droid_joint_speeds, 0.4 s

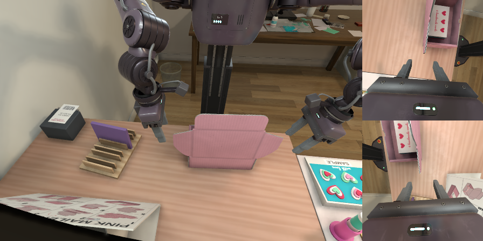R joints 116 27 -129 74 -65 38 -137, 589 -190 1070, -5 17 -98, 100 8 -4, 56. L joints 107 44 -117 83 -60 31 -132, 563 199 1033, -1 -38 -93, -100 -6 4, 56. Torso joints 805. Base. Camera 970 -85 1498, -70 -9 -71, -11 99 -2

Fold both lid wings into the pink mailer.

[-0.01, -0.01, 0.00, -0.02, 0.00, 0.01, 0.00, 0.49, -0.01, -0.02, 0.00, -0.03, 0.00, 0.01, -0.01, 0.49, 0.000, 0.000, 0.000, 0.000]
